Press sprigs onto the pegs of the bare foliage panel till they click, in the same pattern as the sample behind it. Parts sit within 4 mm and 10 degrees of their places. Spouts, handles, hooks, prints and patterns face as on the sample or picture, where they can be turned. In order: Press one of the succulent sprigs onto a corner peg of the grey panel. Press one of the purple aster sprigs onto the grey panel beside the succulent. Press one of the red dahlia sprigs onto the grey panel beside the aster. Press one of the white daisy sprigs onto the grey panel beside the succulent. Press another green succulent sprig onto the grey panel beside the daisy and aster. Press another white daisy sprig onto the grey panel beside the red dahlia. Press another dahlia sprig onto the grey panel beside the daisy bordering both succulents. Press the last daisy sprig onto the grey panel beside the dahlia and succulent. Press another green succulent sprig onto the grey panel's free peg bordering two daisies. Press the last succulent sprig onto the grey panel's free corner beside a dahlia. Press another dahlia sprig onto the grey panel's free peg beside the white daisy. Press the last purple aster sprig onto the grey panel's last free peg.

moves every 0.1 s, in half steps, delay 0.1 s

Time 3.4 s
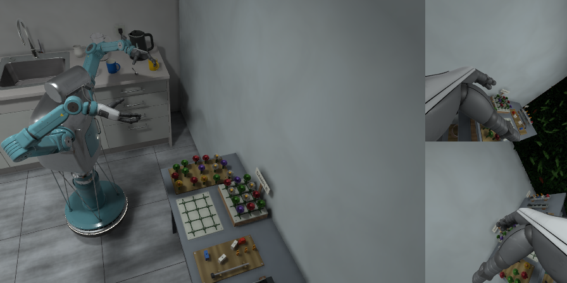C545 R425702495561527575572522434096t515488623i521606624m504606625e322720446 L415725629523513404404489475096t515512623i521394624m504394625e319746694

R502460500e496454502 L502458500e496450496
R502458500e496454504 L500458500e496450496
R502462500e496456502 L500462500e496454498
R500462500e498456502 L502460500e496452498
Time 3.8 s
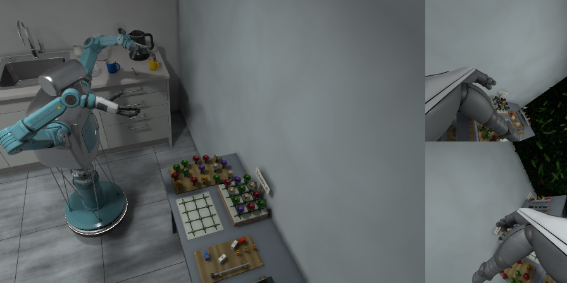C545 R426693495561526575572522434096t515488623i521606624m504606625e322710447 L415716629524513404404489475096t515512623i521394624m504394625e318736693

R502460500e498454502 L502460500e496452496
R502460500e498454504 L502460500e496452498
R500460500e498454502 L500460502e498454498
R500458500e498454502 L500458500500500502500e498454498
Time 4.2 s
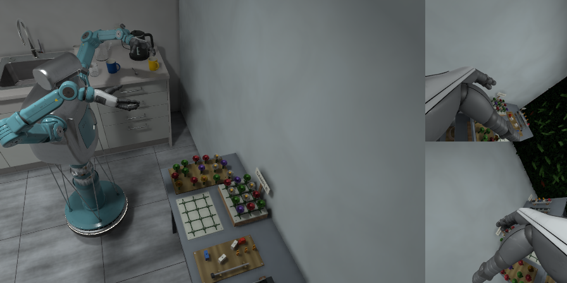C545 R426685495561526575572522434096t515488623i521606624m504606625e321700447 L415708629524513404404489475096t515512623i521394624m504394625e317725693

R502456498e500454504 L502456500e500452498
R502458500500500502500e500454504 L502458500e498454498
R502462500e500456502 L502462500e498456498
R502464500e498458500 L502464500e498458500
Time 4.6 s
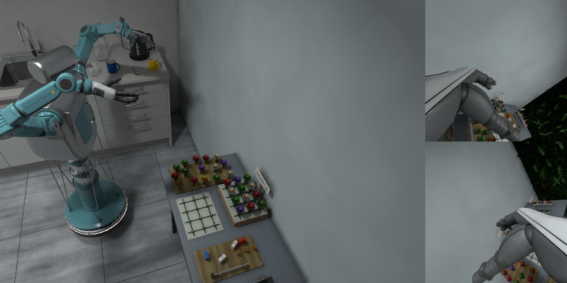C545 R426676495561527575571523434096t515488623i521606624m504606625e321691448 L416698629523514404404488475096t515512623i521394624m504394625e317715692

R502470500e496460498 L500468500e498462500
R500476500e496468498 L500476500e498468502
R500482500e500480498 L502484500e500480500
R502490500e502490500 L502490500e502490500
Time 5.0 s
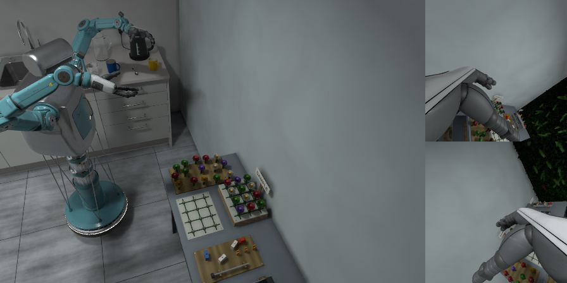C545 R426670495561527575571523434096t515488623i521606624m504606625e321684447 L416692629523514404404488475096t515512623i521394624m504394625e317709692

hold
L500498500
hold
hold
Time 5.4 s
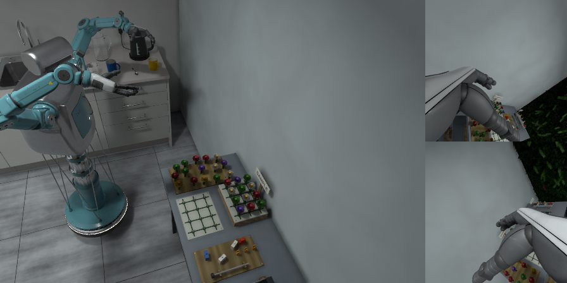C545 R427669495561527575571523434096t515488623i521606624m504606625e321683447 L416692629523514404404488475096t515512623i521394624m504394625e317708692

B501499500
B503495500
B506489501
B510483501
B514477501
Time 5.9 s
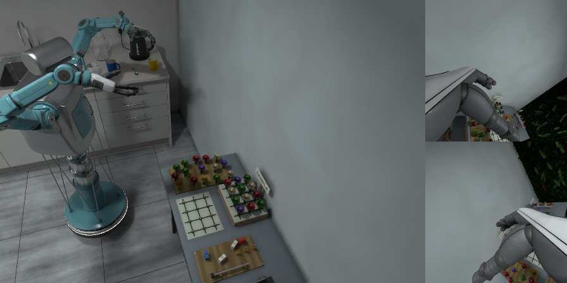C545 R429669493561527575571523434096t515488623i521606624m504606625e324683443 L417692626524513404404488475096t515512623i521394624m504394625e319708688

B517472501
B519468502
B522463502
B525459502
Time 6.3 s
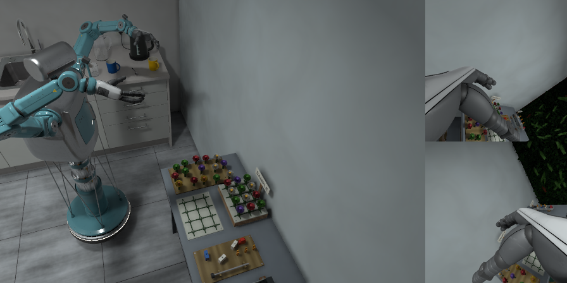C545 R438669480560527575572523434096t515488623i521606624m504606625e334683429 L426692614524513404404488474096t515512623i521394624m504394625e328708674

B527455502
L504500498 B529451502
B531448502
B533445503
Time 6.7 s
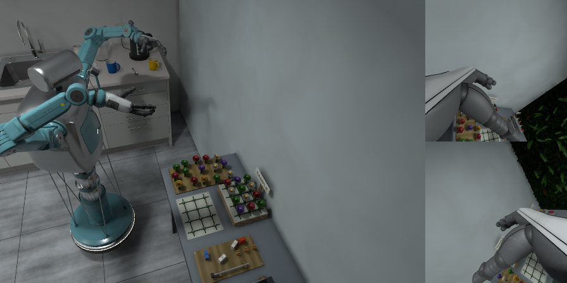C545 R452669461560527575572523435096t515488623i521606624m504606625e349683409 L440692594525513404404488474096t515512623i521394624m504394625e342708654

B534443503
B535442503
B535441503
B536440503
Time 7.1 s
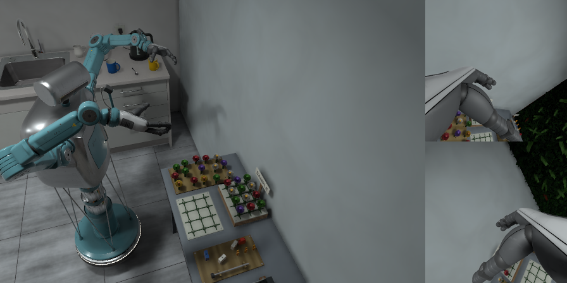C545 R470669437559527576573523435096t515488623i521606624m504606625e367683384 L456692570526514404405488473096t515512623i521394624m504394625e358708629

B536439503
B536440503
B535441503
B534443502
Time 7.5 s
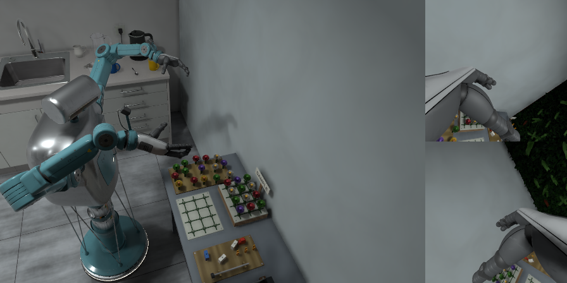C545 R489669412558527577573523436096t515488623i521606624m504606625e387683358 L474692545526514405405488472096t515512623i521394624m504394625e375708603

B533445502
B531448503
B529451503
B528454502
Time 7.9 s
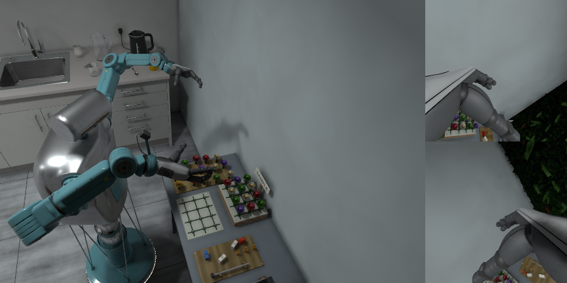C545 R506669390558527577574523437096t515488623i521606624m504606625e404683336 L490692523527514405405488471096t515512623i521394624m504394625e390708581

B525458502
B522462502
B520467501
B517472501
